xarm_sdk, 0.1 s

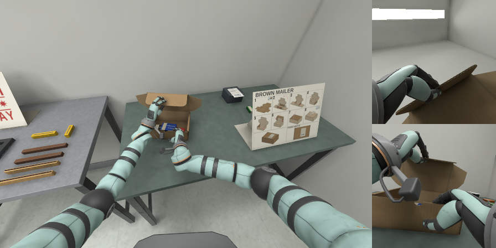R 584 49 64, 60 48 -64, 80 -43 42, 29, tips 13 19 105, 18 61 106, 3 60 106. L 674 79 211, 86 -50 -5, -6 1 -100, 0, tips 13 -33 103, 18 -43 105, 3 -47 106. Base. Head -2 39. Camera 127 -4 597, 71 -3 -70, -4 -100 0
right.set_servo_cartesian([583.6, 48.6, 63.7, 146.5, -39.9, 84.5])
right.set_gripper_position(310)
right.move_thumb(12.7, 18.5, 104.5)
right.move_index(18.2, 60.7, 105.9)
right.move_middle(3.3, 60.4, 105.6)
left.set_servo_cartesian([674.1, 79.3, 210.9, -93.0, -1.4, -120.1])
left.set_gripper_position(0)
left.move_thumb(12.6, -33.4, 103.1)
left.move_index(17.6, -43.3, 105.4)
left.move_middle(3.5, -47.3, 105.8)
base.move(0.0, 0.0, 0.0)
head.move(-2.4, 39.0)

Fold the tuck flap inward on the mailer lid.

right.set_servo_cartesian([583.8, 48.7, 62.8, 146.6, -39.8, 84.4])
right.set_gripper_position(277)
right.move_thumb(12.6, 18.7, 104.5)
right.move_index(18.1, 56.5, 104.9)
right.move_middle(3.3, 58.9, 104.7)
left.set_servo_cartesian([674.3, 80.4, 205.5, -95.9, -2.3, -120.0])
left.set_gripper_position(4)
left.move_thumb(18.0, -64.2, 84.2)
left.move_index(15.6, -19.3, 91.4)
left.move_middle(4.4, -30.9, 97.9)
base.move(0.0, -0.1, 0.0)
